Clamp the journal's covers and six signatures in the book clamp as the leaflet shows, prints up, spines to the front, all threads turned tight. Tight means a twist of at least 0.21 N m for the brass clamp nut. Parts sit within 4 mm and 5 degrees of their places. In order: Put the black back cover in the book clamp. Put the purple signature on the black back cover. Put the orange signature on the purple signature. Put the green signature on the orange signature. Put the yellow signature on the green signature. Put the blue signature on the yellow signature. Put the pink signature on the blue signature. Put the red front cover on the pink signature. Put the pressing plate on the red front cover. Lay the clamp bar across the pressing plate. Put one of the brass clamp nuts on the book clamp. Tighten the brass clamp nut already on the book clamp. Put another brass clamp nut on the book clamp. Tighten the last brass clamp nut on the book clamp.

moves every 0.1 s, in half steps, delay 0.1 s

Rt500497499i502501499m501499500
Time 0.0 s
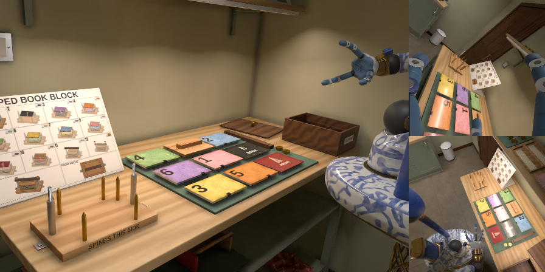C517 R613522534415506448450467580142t500418647i571541647m429541647e721501510

Ri507504496m504497501
Rt500498499i507504496m518490505
Rm518490505
Rm518490504
Rm518490502
Rm518490501
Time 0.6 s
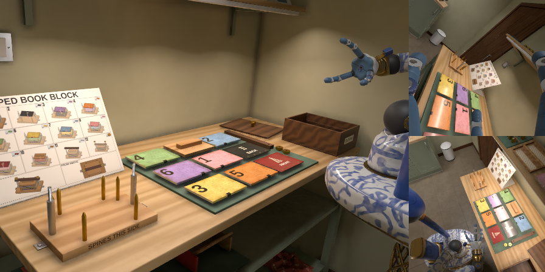C517 R613522534415506448449467580139t500416646i577545643m449530652e721501510

Rm518490500
Rm518490498
Rm517490497
Rm517490496
Rm514492496
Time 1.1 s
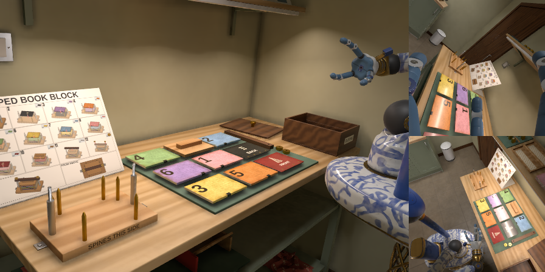C517 R613522534415506448449467580119t500416646i578545643m475515651e721501510

hold
hold
B500502501
Rt500499500 B500508504
B501517507
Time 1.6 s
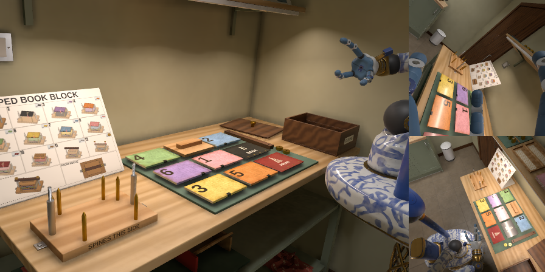C517 R612522534415506448449467580110t500416646i578545643m486508647e720501509

Rt500498500 B501526511
B501533514
B500539517
B500545520
B501550522
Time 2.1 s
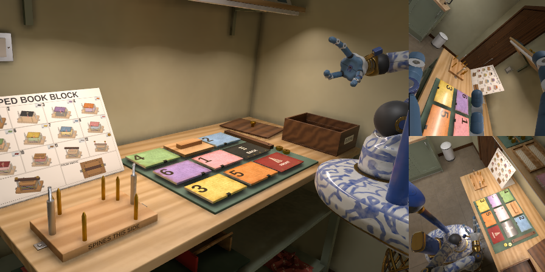C517 R597522522417506444445467577112t500413645i578545643m486508647e704501502

B501552522
B501554523
B501554524
B501553523
B500550521
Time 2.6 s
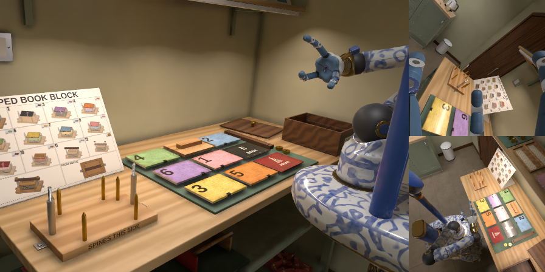C517 R570522500423506437439467572112t500413645i578545643m486508647e679501490

B500547520
B501541518
B501535515
B501527512
B500519509
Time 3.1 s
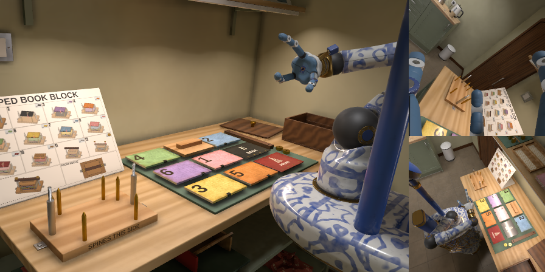C517 R551522482427506432434467568112t500413645i578545643m486508647e662501479

B500512505
hold
hold
hold
hold
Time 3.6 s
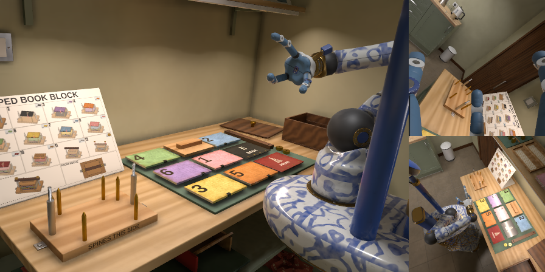C517 R549522478428506431433467567112t500413645i578545643m486508647e660501477

hold
hold
hold
R497502503501502499500
R489508512504508493500
R476518526508516486500
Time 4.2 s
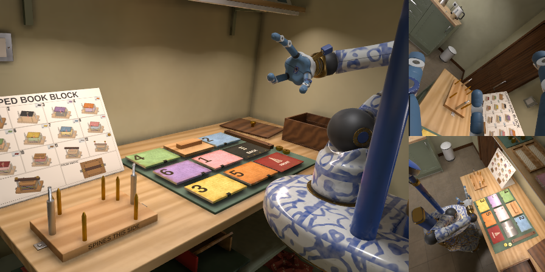C517 R548523479427507432434467568112t500413645i578545643m486508647e659500476

R463530542513528480500
R456542563517538472500
R455552584523546467500
R457562608528554461500
R468568629532560456500
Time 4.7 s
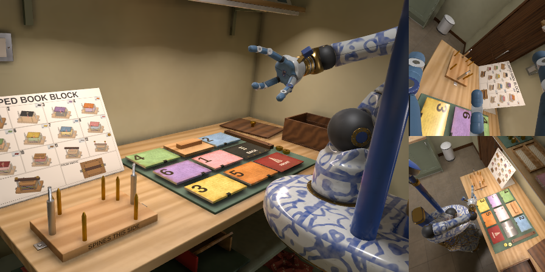C517 R537534496415535461450470581112t500413646i578545643m486508647e647486468

R483568645536564452500
R500568661542568452500
R518562669544566453500
R535554669548564454500
R546548665549560456500
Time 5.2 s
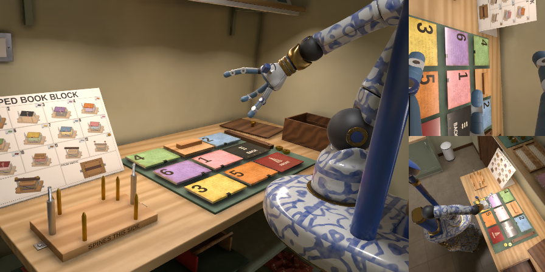C517 R537553538435571525484454588112t500413646i578545643m487508647e616471463

R553542655549552459500
R556538642548546460500
R554536627545538463500
R551536607541530467500e384522564
R544538590537524475500
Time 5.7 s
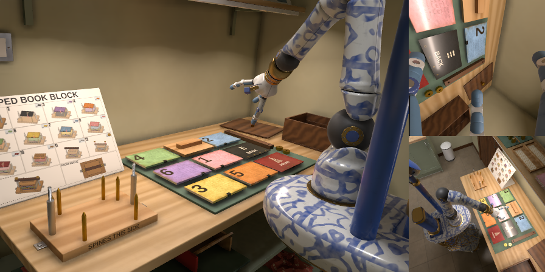C517 R552563577481566573494425566112t500414646i578545643m487508647e581470474

R538538574532518478500
R529536557528512482500
R523532543522508485500e454534556
R520526532515506490500
R515520519511504494500
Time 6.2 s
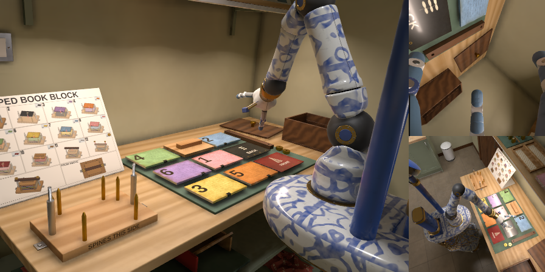C517 R561572594501548588487413547112t500413646i578545643m487508647e565479489

R507510510
R503504503
R501500501501500499500
hold
hold
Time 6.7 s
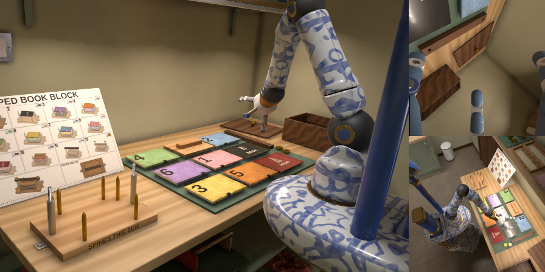C517 R563574596504544590485411544112t500413646i578545643m487508647e563481491

R499512504493500499500
R497524509484500496500
R499530513473500494500
R500530511466500493500
R497528509464500491500
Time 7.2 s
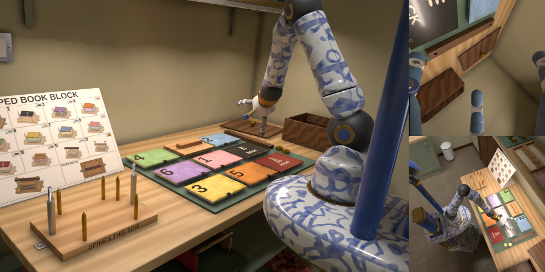C517 R563579597505556583482419556112t500413646i578545643m487508647e561483493

R496528507463500490500
R497528509461500492500
R497528509461500492500
R499530507463500490500
R500532506463500490500
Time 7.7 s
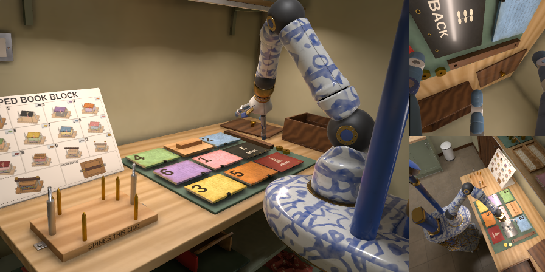C517 R562588599510580559476444580112t500413646i578545643m487508647e549492496

R500534508463502493500
R499538510463502493500
R498540511464500491500
R499540510467500491500
R499538510474500495500
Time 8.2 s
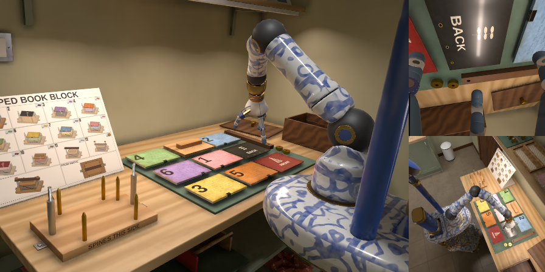C517 R561598601518594529474476593112t500413646i578545643m487508647e545507510

R499532510483500498500
R499518504
R499504501497500500500
hold
hold
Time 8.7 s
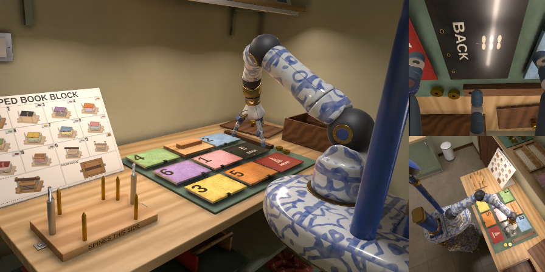C517 R561603602520596518473487596112t500413646i578545643m487508647e546512515

R500500500
hold
R500506500t500498499
R500520500
R500532500
R500538500
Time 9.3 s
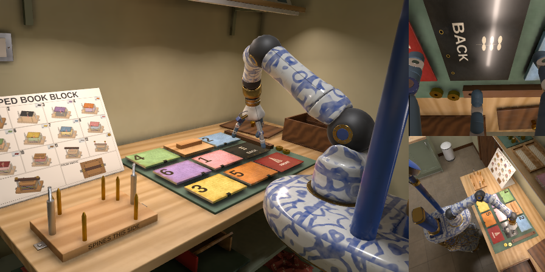C517 R561606602520596519473487596113t500412645i578545643m487508647e545514516

R500536500
R500530500503500500500
R501520499
hold
hold
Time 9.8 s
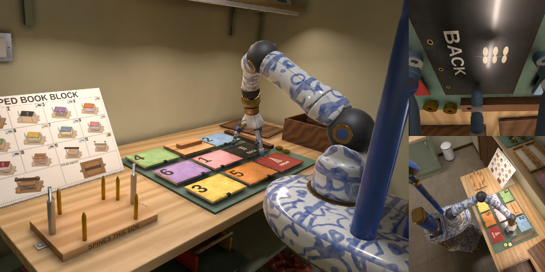C517 R561614602520596519473486595113t500412645i578545643m487508647e545517517

hold
Rt500499499i494496504
Rt500508503
Ri494497503
Rt500510504
Rt500508503
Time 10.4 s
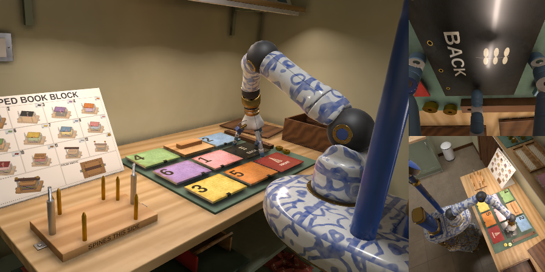C517 R561614602520596520473486595104t500418647i572541646m487508647e545517517

Rt500508503
Rt500509502i498498501
Rt500509502i497496502
Rt500508502i497494503
Rt500510502i497493503
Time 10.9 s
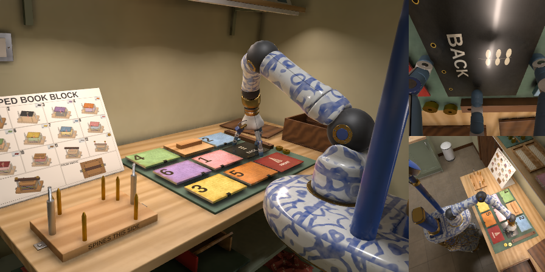C517 R561614602520596519473486595101t500426649i573544645m487508647e545517517

Rt500510502i496491503
hold
R499498501
R499486501
R500470500
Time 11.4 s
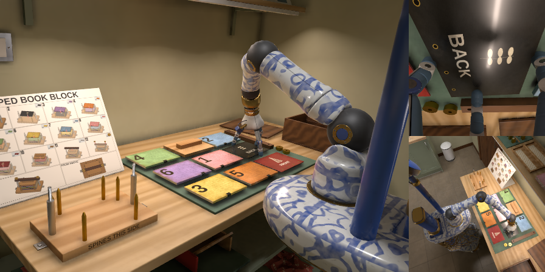C517 R561613602520596519473486595101t500429650i577544644m487508647e545516517

R501456499
R503450500
R501458501
R500470500
R500484500
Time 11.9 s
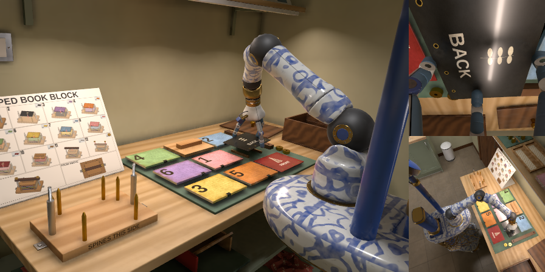C517 R561603602520596520473486595101t500429650i577544644m487508647e546511514

R500494500
hold
hold
B503499500
B510497501
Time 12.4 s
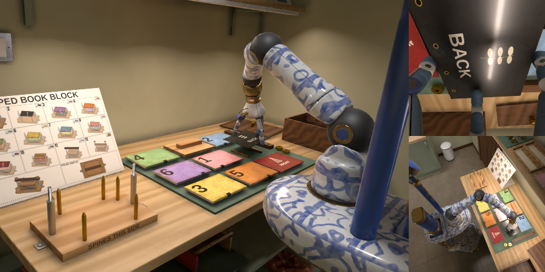C517 R561601602520596520473486595101t500429650i577544644m487508647e546511515

B517496501
B520495501
B515496501
hold
hold
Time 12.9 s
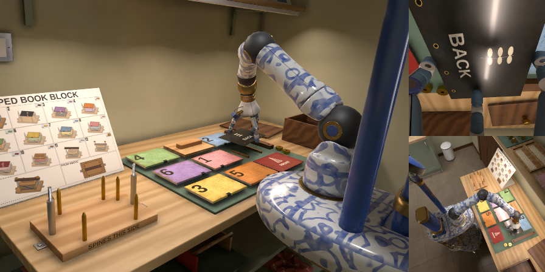C517 R556602609520596519473486595101t500429650i577544644m487508647e542511521

hold
hold
hold
hold
R488496481
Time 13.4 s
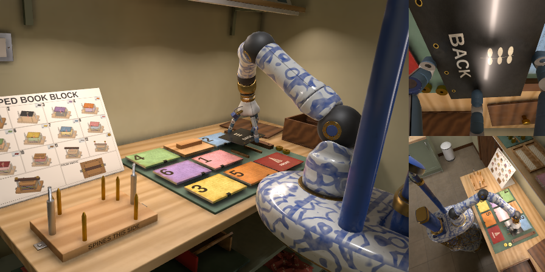C517 R557601608520596520473486595101t500429650i577544644m487508647e542511521

R472492460
R457484438
R448482424
R444482416
R442482413497502500500
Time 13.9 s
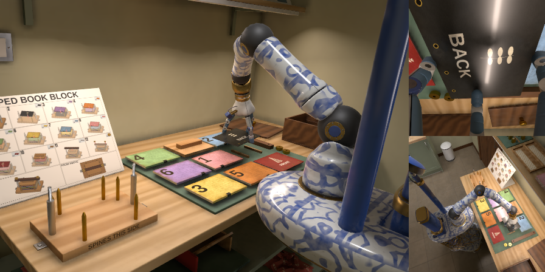C517 R547598594520596520473485595101t500429650i577544644m487508647e536502506

R442480413e476474426
R442482413
R440482415
R442482416497502500500
R442482416
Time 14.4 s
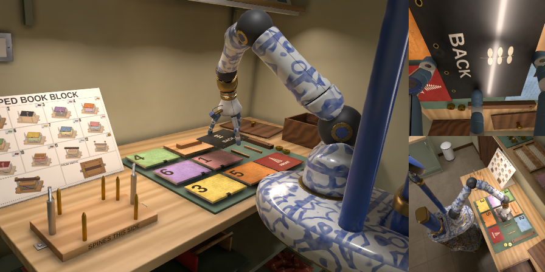C517 R531594571519596519474486596101t500429650i577544644m487508647e532495486

R442482413
R443480414
R442482416497502500500e500492435
R440482415e500496438
R442482416e503496440
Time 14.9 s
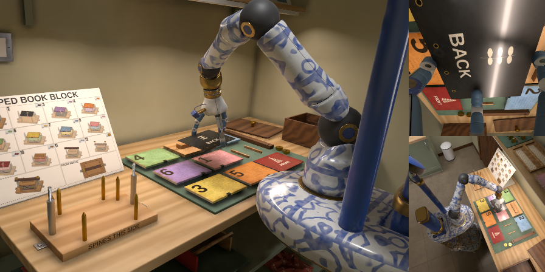C517 R515589548519596518475487596101t500429650i577544644m487508647e532492468

R443482414499502501500e505496445
R443482414e507498449
R442482416e505500453
R443482417497500500500e504502457
R440482415
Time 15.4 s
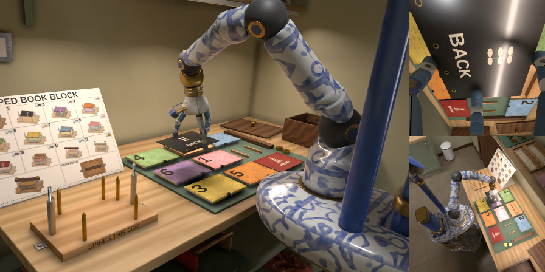C517 R499584525519597517476487596101t500429650i577544644m487508647e534491454

R440482415499502501500
R442482413499502501500
R443484414
R442486416497500500500
R440488415e490522469
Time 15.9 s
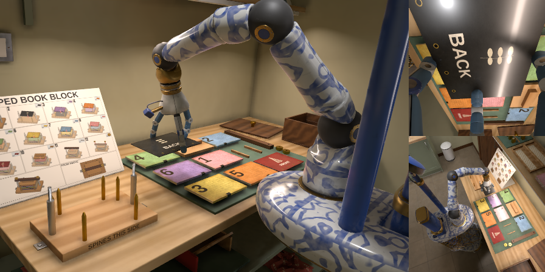C517 R484579501519597517477488597101t500429650i577544644m487508647e534494444

R440490415497502503500e488526469
R442492413
R443496414
R440498415
R440502415497502500500
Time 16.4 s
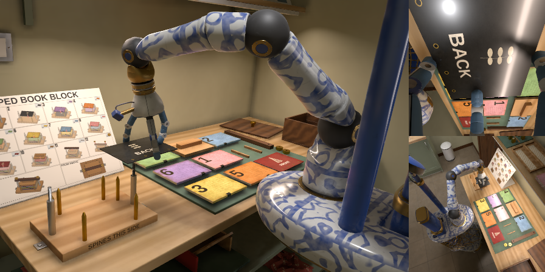C517 R468577478518597516478489597101t500429650i577544644m487508647e530502437

R442504416
R440508417
R445518421497502503500
R458540442
R475556463
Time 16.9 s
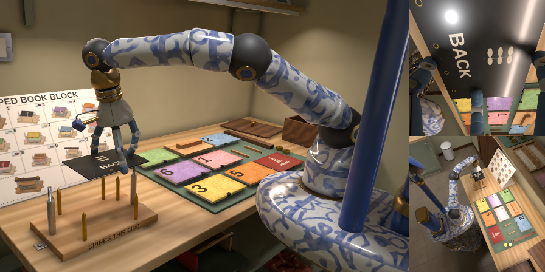C517 R452580456518597514479490597101t500429650i577544644m487508647e521515437

R487556482e488534489
R494544495
R499524501
R501508501
hold
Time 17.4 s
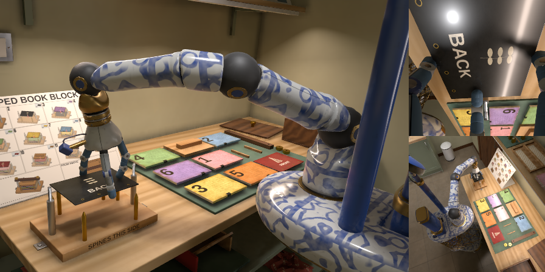C517 R450591452518597514480490597101t500429650i577544644m487508647e519521435

hold
R500510500
R500520500497500500500
R500524500
R501522501
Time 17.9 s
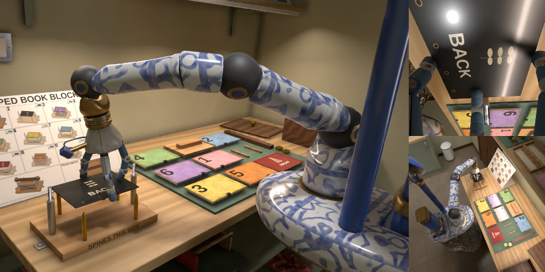C517 R450594452518598513480491597101t500429650i577544644m487508647e519522435

R501526501
R500534500503500500500
R499548499504500498500
R499558499504500496500
R499552499504500496500
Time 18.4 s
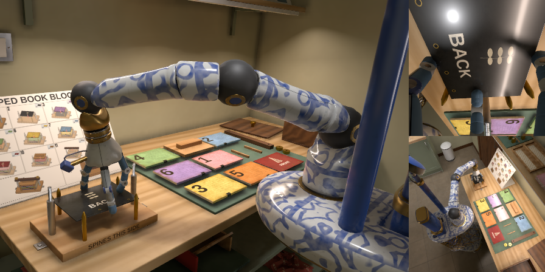C517 R450604452519597515479489597101t500429650i577544644m487508647e517528434

R500540500
R500522500
R501506501500500500500
hold
R500502500
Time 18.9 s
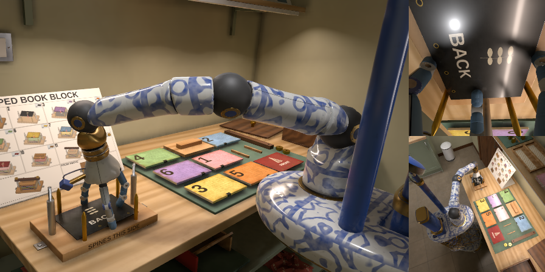C517 R450611452521596516479489597101t500428650i577544644m487508647e515532434

Rt500500501i504502498
Rt500499501i507504496
Ri507504495
Rt500496499i504503497
Rt500492497i499500500
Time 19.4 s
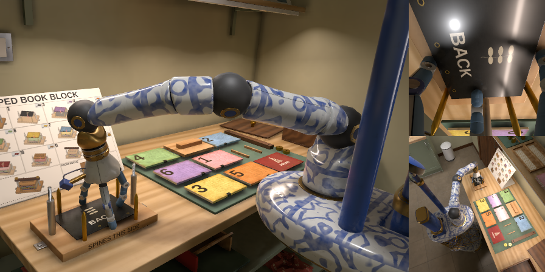C517 R450611452521597515479489597106t500428651i583547640m487508647e515532435

Rt500488496i497498502
Rt500489495
Rt500492497
Rt500495498
Rt500499500
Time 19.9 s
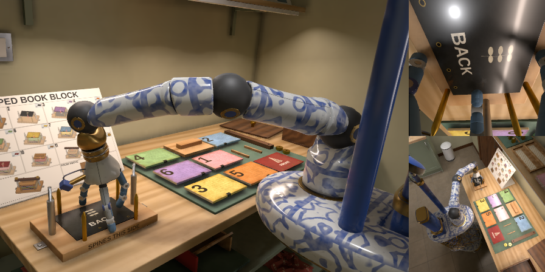C517 R450612452521596516479488597114t500413645i581546642m487508647e515532434

Rt500499499i499500500
Rt500499499
Ri500501500
R500494500t500501500
R500474500
R500450500t500501500
R501424501
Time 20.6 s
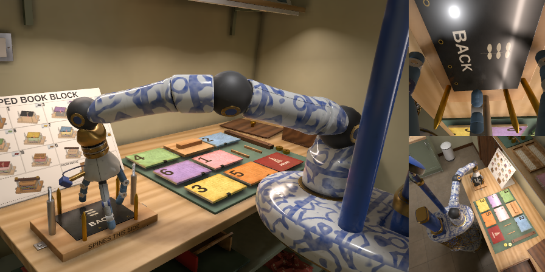C517 R450607452521596516479488597114t500414645i580546642m487508647e516529435

R500402503e510466504
R502394504500500503500e516458504
R506398508500500506500
R516416523499500518500
R525442537500498530500
